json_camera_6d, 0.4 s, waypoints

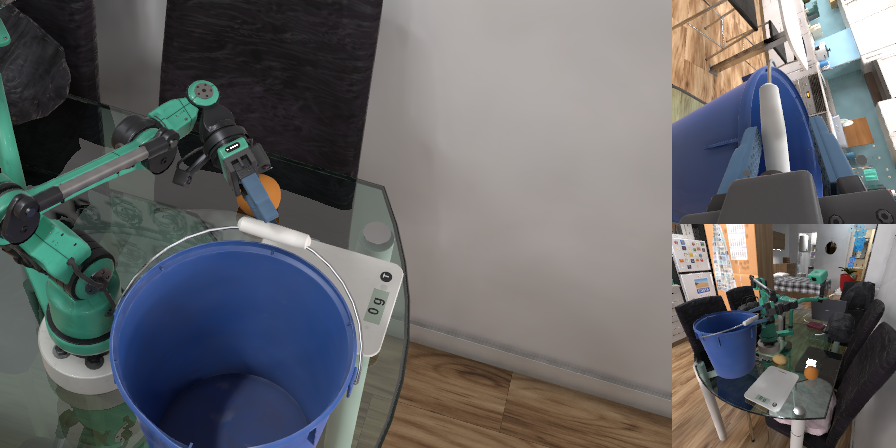R -80 -7 1232, 49 82 -31, -1 -35 -94, 40. Camera 1275, 8 -61 -79
{"arm": {"position": [-0.080, -0.007, 1.232], "rotation": [0.874, -0.457, 0.168, -0.005, -0.354, -0.935], "gripper": 0.040}}

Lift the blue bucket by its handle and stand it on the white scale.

{"arm": {"position": [-0.078, 0.005, 1.163], "rotation": [0.954, -0.284, 0.095, -0.011, -0.351, -0.936], "gripper": 0.026}}
